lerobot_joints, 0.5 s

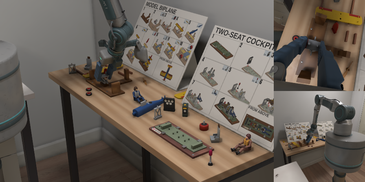R joints 20 64 97 59 38 32, 578 -58 49, 14 51 -85, 96 -27 -1, 36. Torso joints 337. Base. Camera -646 -1339 726, 68 62 -39, 66 -75 -4
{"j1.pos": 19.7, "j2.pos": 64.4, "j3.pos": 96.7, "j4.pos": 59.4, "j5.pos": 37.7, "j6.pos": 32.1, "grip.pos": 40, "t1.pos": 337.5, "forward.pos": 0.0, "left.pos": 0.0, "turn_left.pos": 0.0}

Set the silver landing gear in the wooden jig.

{"j1.pos": 19.7, "j2.pos": 64.7, "j3.pos": 96.7, "j4.pos": 60.2, "j5.pos": 37.4, "j6.pos": 31.2, "grip.pos": 36, "t1.pos": 337.4, "forward.pos": 0.0, "left.pos": 0.0, "turn_left.pos": 0.0}
